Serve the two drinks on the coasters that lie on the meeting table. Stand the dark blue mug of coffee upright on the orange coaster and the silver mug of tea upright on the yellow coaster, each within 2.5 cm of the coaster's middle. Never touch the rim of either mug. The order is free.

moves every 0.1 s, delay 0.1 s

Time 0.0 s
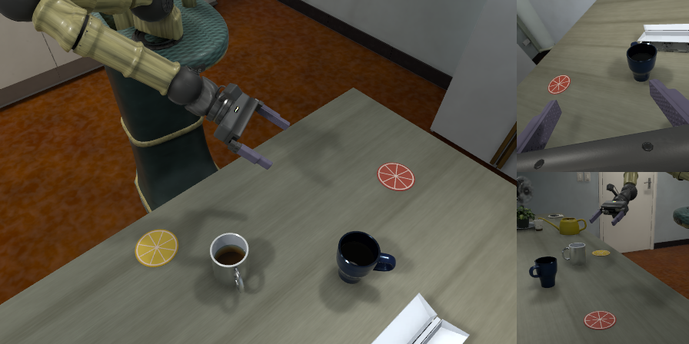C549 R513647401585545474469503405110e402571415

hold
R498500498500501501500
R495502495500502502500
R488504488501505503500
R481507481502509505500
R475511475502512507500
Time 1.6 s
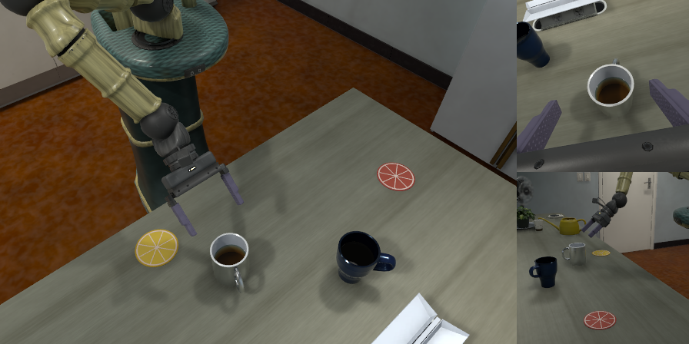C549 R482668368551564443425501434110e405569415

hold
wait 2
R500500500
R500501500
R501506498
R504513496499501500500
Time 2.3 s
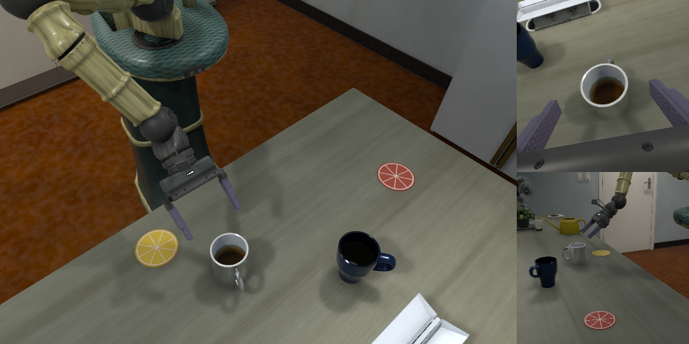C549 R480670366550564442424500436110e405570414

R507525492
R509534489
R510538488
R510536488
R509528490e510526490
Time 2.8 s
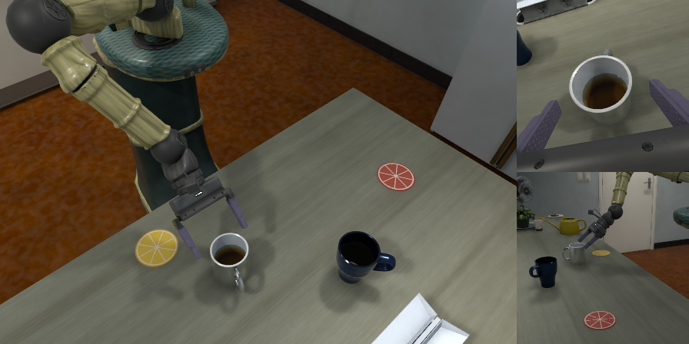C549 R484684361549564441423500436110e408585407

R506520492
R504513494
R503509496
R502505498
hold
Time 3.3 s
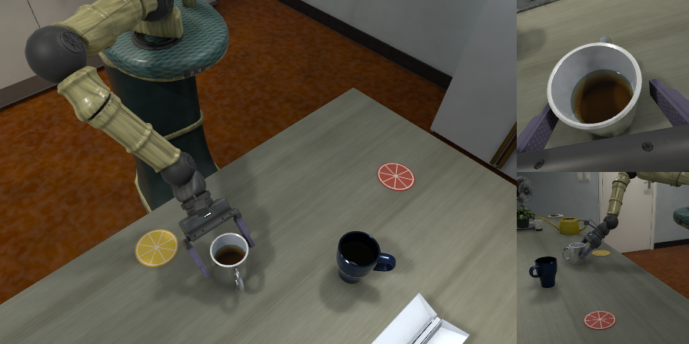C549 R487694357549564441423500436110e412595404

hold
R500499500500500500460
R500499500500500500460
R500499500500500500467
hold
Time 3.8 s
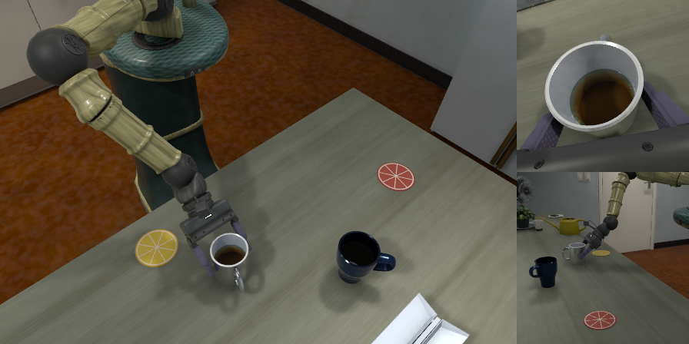C549 R488695357549564441423500436081e412596404

R499498500
R499494500
R499489500
R498480501
R496476502
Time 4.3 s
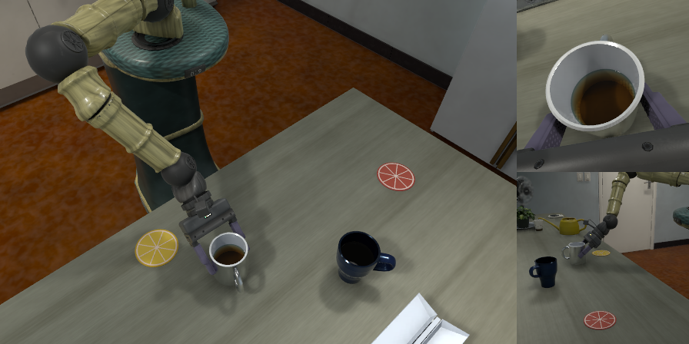C549 R487693357549564441423500436081e412594404

R495478502
R496485502
R498492502
hold
hold
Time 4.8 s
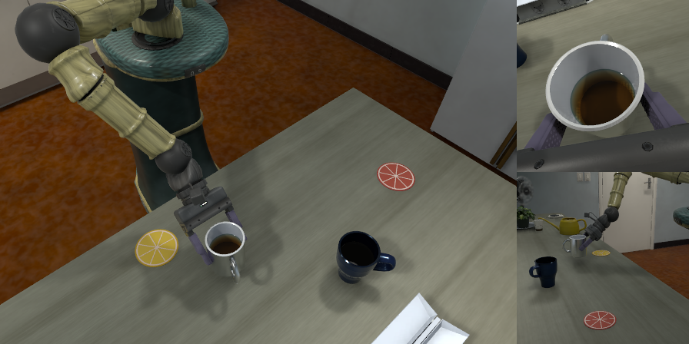C549 R486685358549564441423500436081e411586406

hold
R498498500
hold
R497497501
R494495503499501500500
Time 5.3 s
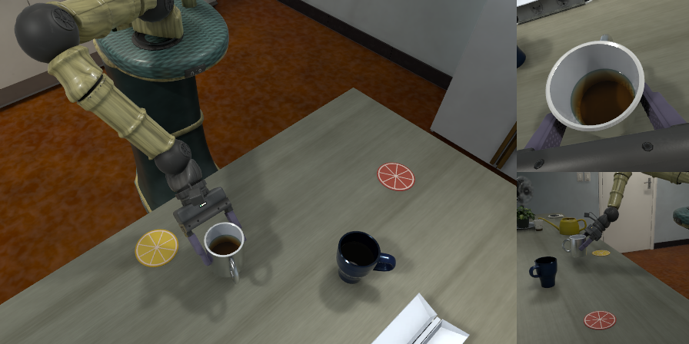C549 R485685357549564441423500436081e410586406

R486491505499503500500
R477487508500506499500
R469484511500508499500e486481511
R462485513500510500500e481480514
R455487515499512500500e476483515
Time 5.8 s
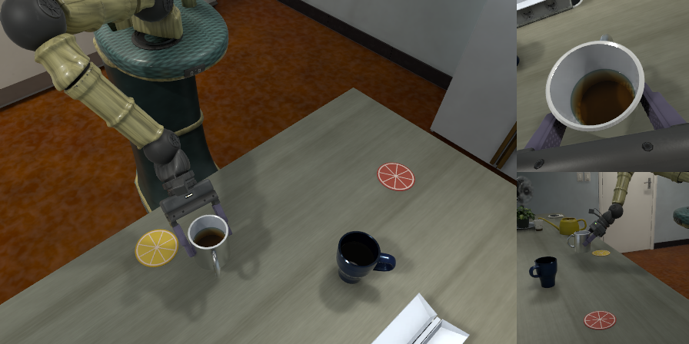C549 R475681360544564437418500443081e405580410

R449490516499513500500
R452496515500512500500
R459503513500510500500
R466513511500507500500
R472523509500505500500
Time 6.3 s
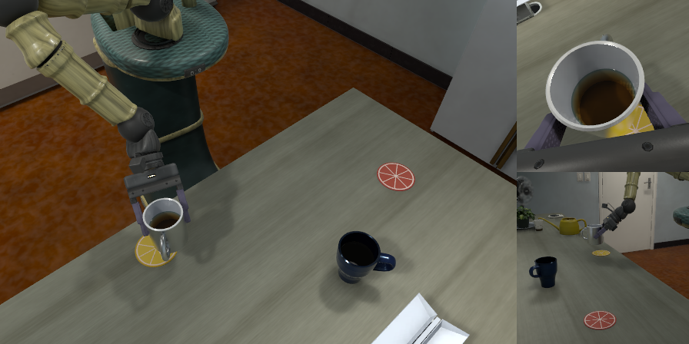C549 R452678367529564429408500462081e392575417

R479526507
R487525505499501500500
R493519503
R497514502
R499509501
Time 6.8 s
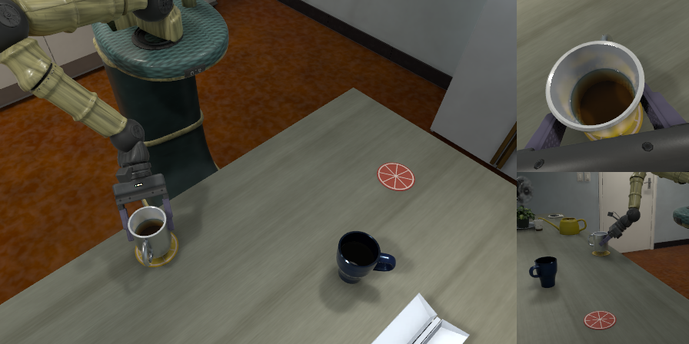C549 R442691370526564428406500466081e383588416

R500507501
R500503502
R500501501
R499500500
hold
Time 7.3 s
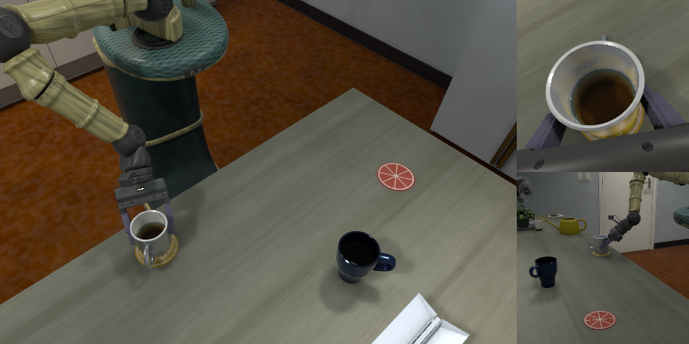C549 R442694371526564428406500466081e382592416

R499499500500500500529
R500501500
hold
hold
hold
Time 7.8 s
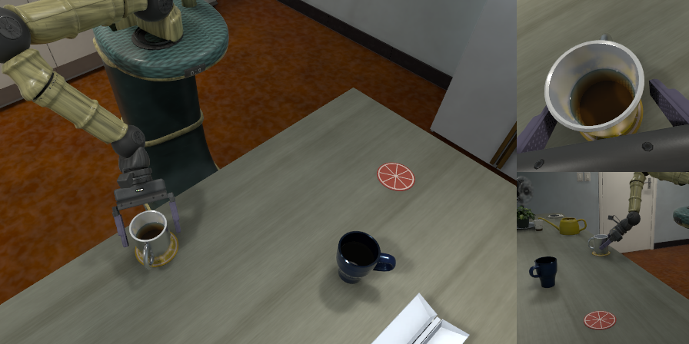C549 R441695370526564428406500466110e382593416

R500496502
R500490505
R497478511e501477507
R496466515
R500461516
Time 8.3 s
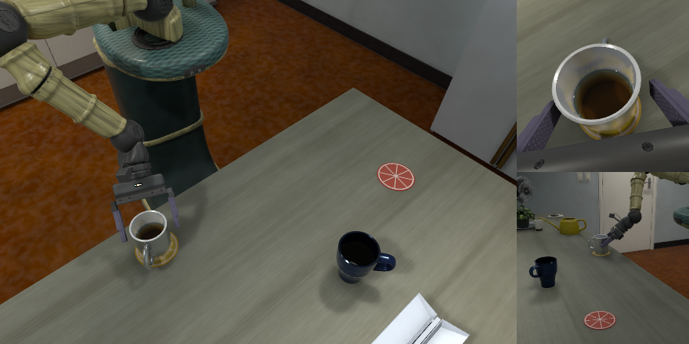C549 R440690373526564428406500466110e381588417

R507460514500499500500
R519465509500497500500
R531472503499496500500
R542480498499495500500
R549486494499494499500
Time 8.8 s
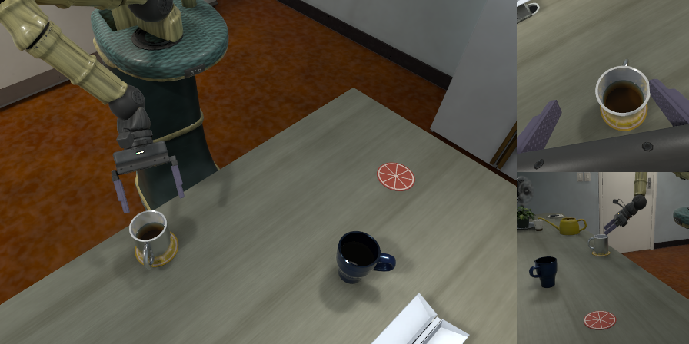C549 R448671379529564428407500463110e387569423

R554490492499494499500
R555493491499494500500e542497484
R555495490499494500500e543499486
R555496491499494499500e540502488
R554496492499493499500e538503490
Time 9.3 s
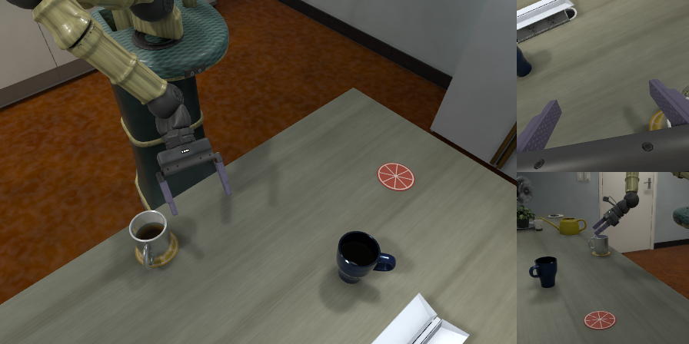C549 R476666375537562431412500453110e408566415

R554496492499493500500
R555498490499494500500
R555498490500494499500
R554498490500494499500
R554499491499494500500
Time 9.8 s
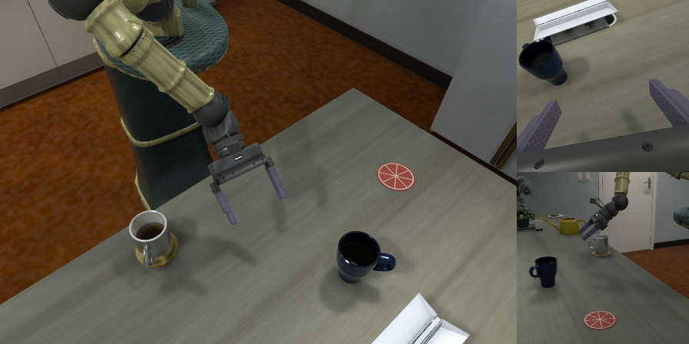C549 R506665371546561435418500442110e429569411

R555500491499494500500
R555501491500493500500
R551501492500494500500
R547501493499495499500
R538502495499495499500
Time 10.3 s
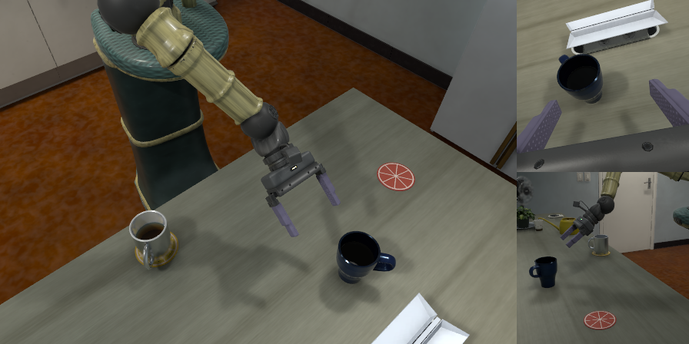C549 R535665366553561440425500434110e449574410

R525501496500497500500
R512499498
R503498501500499500500
R500500500
R501501500
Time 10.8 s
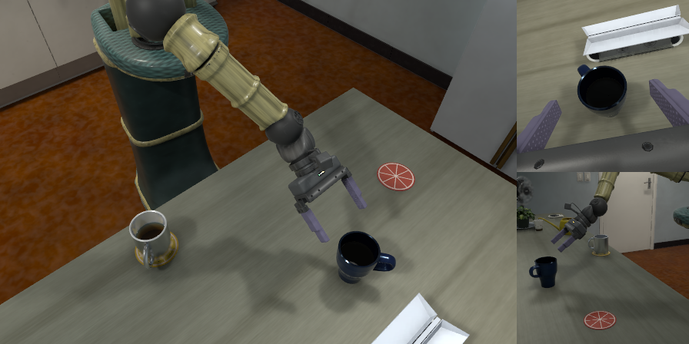C549 R547665365555560443428500430110e458578411

hold
R502502500
R502508497
R506519494e508517496
R510531492e512529494
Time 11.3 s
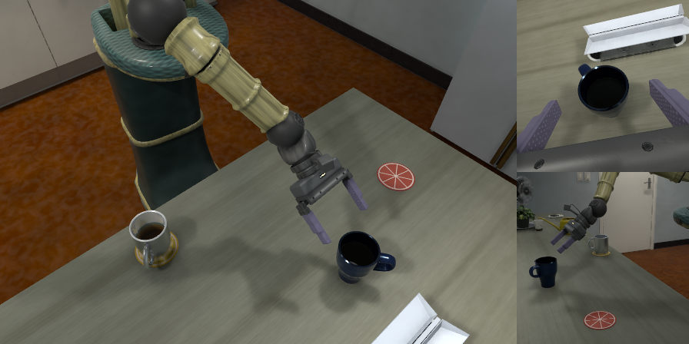C549 R548667364556560443429500430110e459580411

R512537490e514537493
R511538488e513539494
R509531489e511534496
R508524493e509525499
R506515495
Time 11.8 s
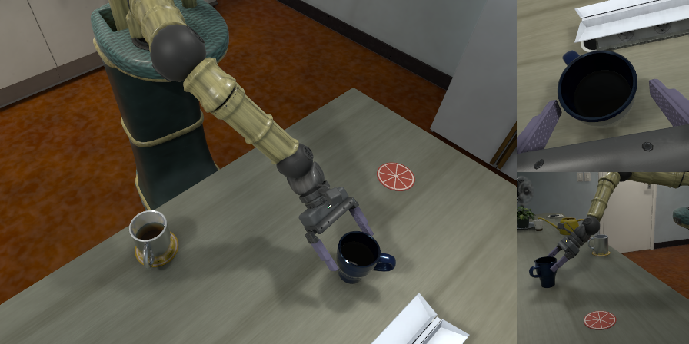C549 R554686359556561443429500430110e465597408

R504512495
R501507495
R500502497
hold
R500500501500500500462
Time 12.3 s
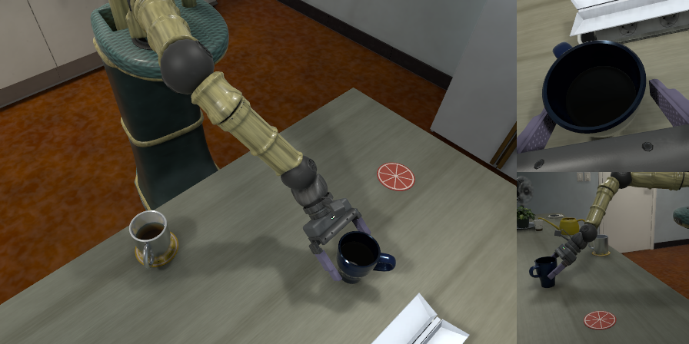C549 R556691356556560443429500430110e468603408

hold
hold
hold
R500499501
R501496501
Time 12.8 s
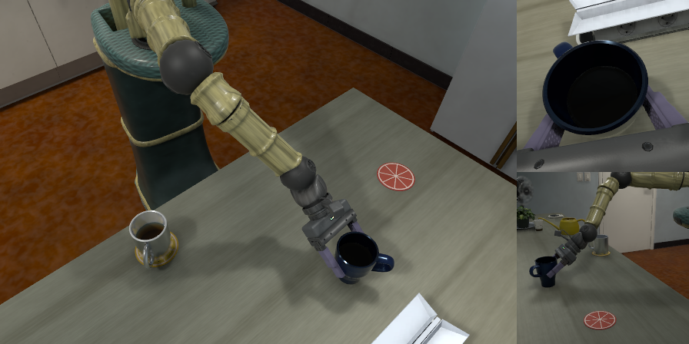C549 R556691356556560443429500430083e468603408

R502492502
R502483502
R502475503
R502475504
R502482504
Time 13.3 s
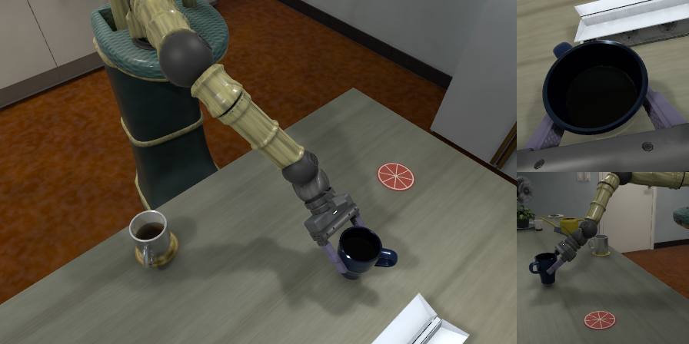C549 R557686357556561443429500430083e468598409

R501490502
R499495500
hold
hold
R500498501
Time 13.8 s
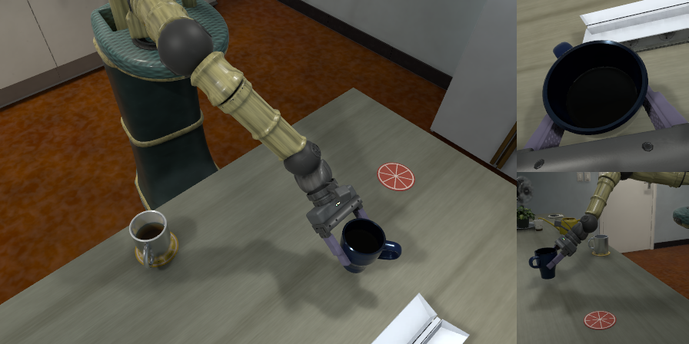C549 R557681358556561443429500430083e468594410

hold
hold
R499497501499500499500
hold
R499498502
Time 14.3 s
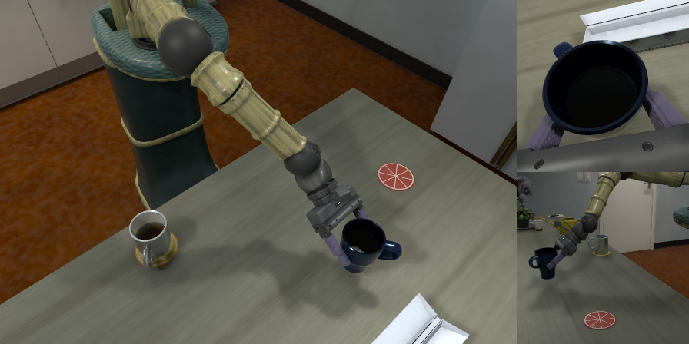C549 R557681358556560443429500430083e468594409

hold
R500498500
hold
R501497503
R504495509500499500500
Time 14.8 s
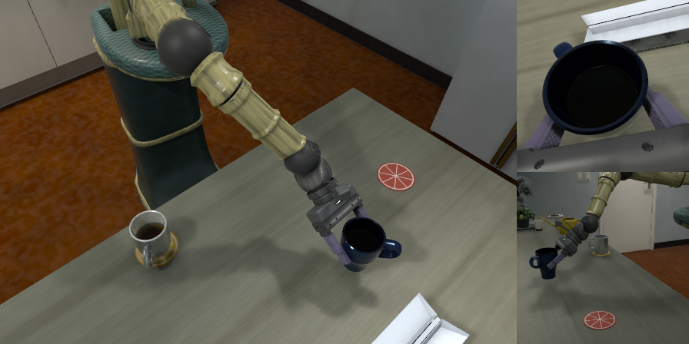C549 R557681359556560443429500430083e468594410

R509492517500498500500
R514490525500497500500
R520489534500496499500
R524489541500496499500
R526489545500495500500e521487514
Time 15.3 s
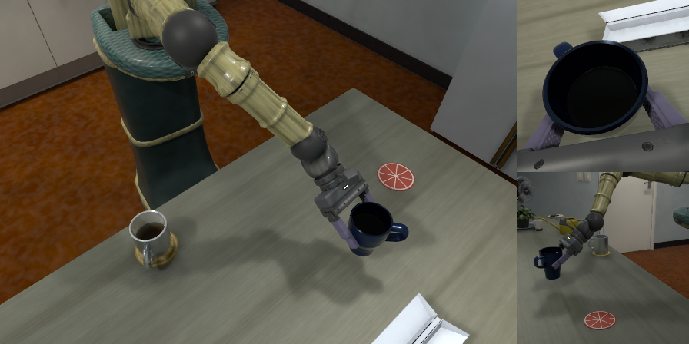C549 R563678369558560446432500427083e471590412

R527489547499495500500
R527491547499495500500
R527493546500495499500
R526494547500495499500
R526495547500495500500
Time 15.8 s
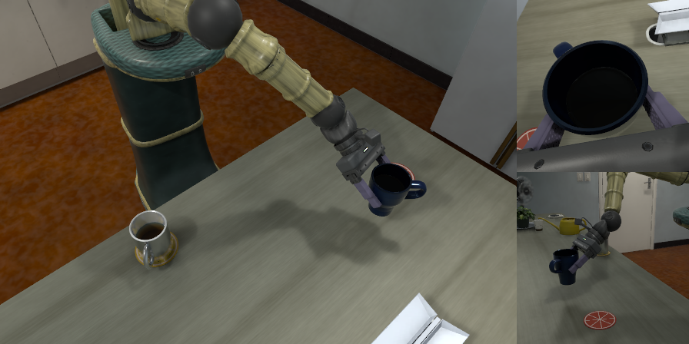C549 R577674394563560451438500421083e482586420

R527498547500495500500
R527502546500495500500
R525507544500495500500
R522512538500496499500e524512517
R517518529500497499500e521517514
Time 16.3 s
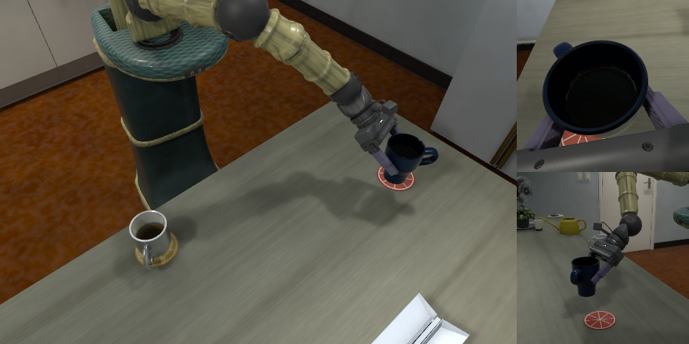C549 R591675418567561457446500416083e494588429

R511522522e516522509
R506522514
R503519508
R501514503
R500509501
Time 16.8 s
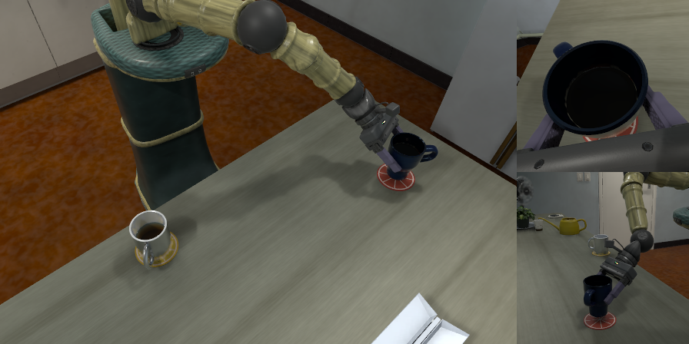C549 R597686429568560459448500415083e503598434

R499506501
R499505501
R499502503
R499499501
R499499498
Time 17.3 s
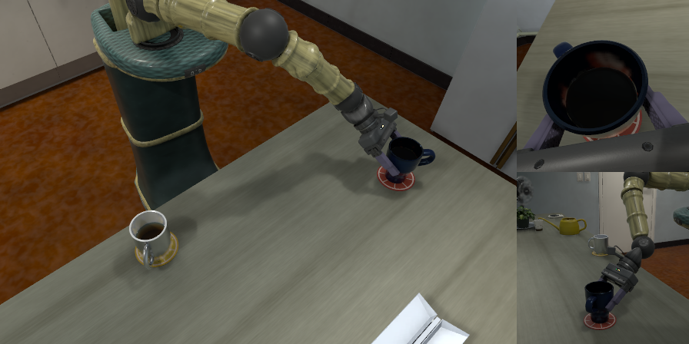C549 R597691430568560459448500414083e503602434

R499499497
R500500498500500500527
hold
hold
hold
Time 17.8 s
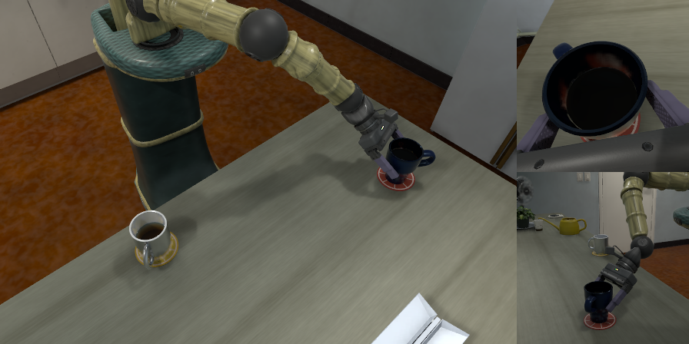C549 R597690429568560458448500415109e503602434

R499499502
R497494504
R494487506
R487477509
R482468512
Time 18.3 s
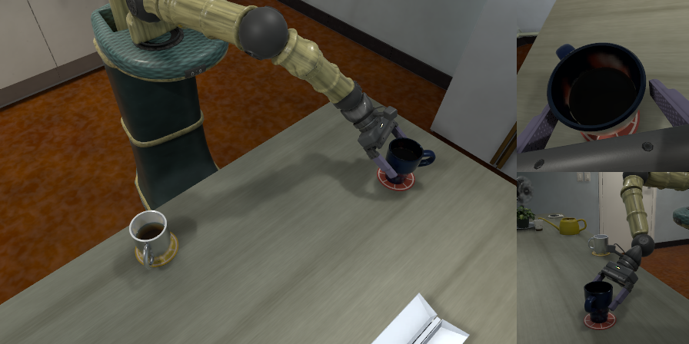C549 R596688430568560458448500415110e502599433

R478462514
R477459517
R478460517
R481466514
R486477509
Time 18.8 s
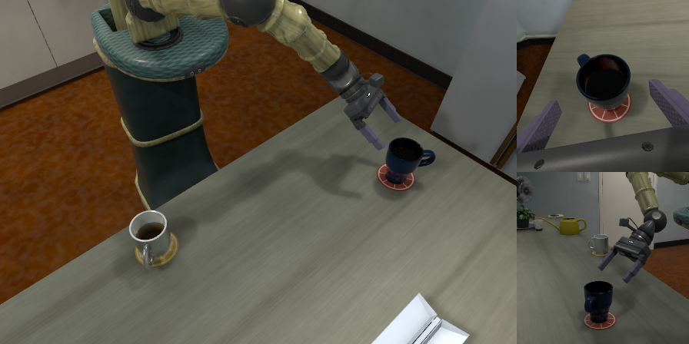C549 R585671437568560459448500414110e495580433

R491486506
hold
R499498500
R499500499
hold
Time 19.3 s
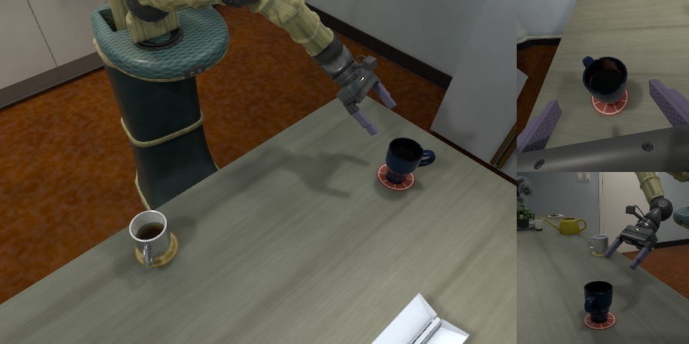C549 R580662440568560459448500415110e492573434

R499499502
R500500499
hold
hold
R499499499
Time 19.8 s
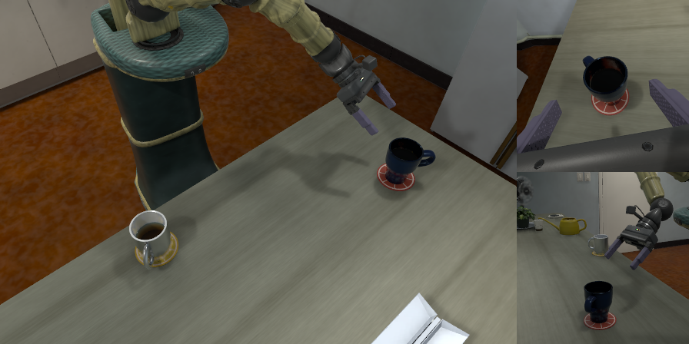C549 R580662441568560459448500415110e492573434

hold
hold
hold
hold
R501500502
